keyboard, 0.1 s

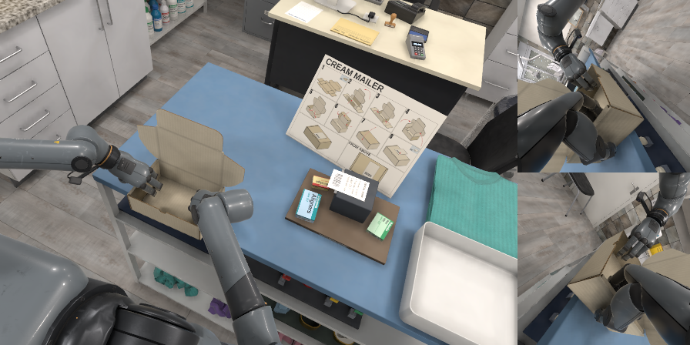R -36 874 535, 19 93 32, -91 5 41, 8, tips 16 32 123, 24 56 122, 6 56 121, -14 43 54. L -224 865 609, 18 93 31, -93 6 36, 35, tips 17 -21 124, 26 -72 124, 6 -72 125, -13 -40 66. Base. Camera 1767, 9 78 62, 99 -12 0

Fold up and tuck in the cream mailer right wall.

R> r2 w1 z20 thumb 0 -11 2 index 1 7 1 middle 0 8 1 ring 0 -1 3
